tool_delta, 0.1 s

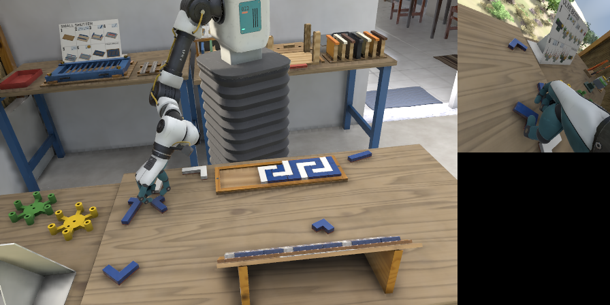R -278 682 871, 0 100 0, -72 0 -69, 16, tips 17 25 107, 17 69 107, 7 43 74, -10 40 66, -21 39 60. Base. Camera 1536, -4 52 85, 100 8 0

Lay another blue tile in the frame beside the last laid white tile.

R500500512500500500501t500500500i500500500m500500500r500500500l500500499 B500500500
